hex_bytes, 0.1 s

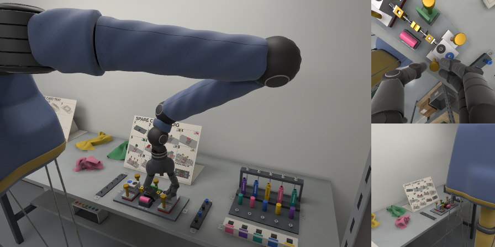R -112 643 804, 0 100 0, 98 0 19, 28, tips 0 -26 176, 15 24 178, -15 25 178. Base. Camera 1543, -1 38 92, 100 3 0

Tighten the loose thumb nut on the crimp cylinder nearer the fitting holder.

8008008008047FD76CD0E800800800800800800800800800800800800
